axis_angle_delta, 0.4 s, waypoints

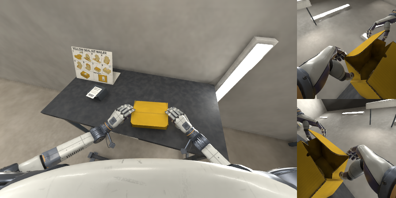R 411 -132 155, 75 49 -45, 24 44 87, 60, tips 15 9 124, 21 84 125, 4 84 125, -12 85 122, -27 87 109. L 429 116 156, 67 -59 -44, -16 46 -87, 59, tips 16 -10 125, 21 -84 126, 4 -84 126, -13 -85 121, -27 -87 109. Base. Head 0 54. Camera 123 0 726, 59 0 -81, 0 -100 0

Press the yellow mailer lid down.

right position: 0.0 0.0 0.0; rotation: -0.07 -1.00 0.01 0.5; gripper: 7.9; thumb: 0.0 -1.3 0.0; index: 0.0 1.3 0.0; middle: 0.0 1.3 0.0; ring: 0.0 1.2 0.0; little: 0.0 1.1 -0.4
left position: 1.2 0.1 2.1; rotation: 0.41 0.61 -0.68 3.7; gripper: 5.9; thumb: 0.0 0.0 0.0; index: 0.0 0.2 0.0; middle: 0.0 0.0 0.0; ring: 0.0 0.0 0.0; little: 0.0 0.1 0.0
base: 0.0 0.0 0.0
head: 0.1 -0.1
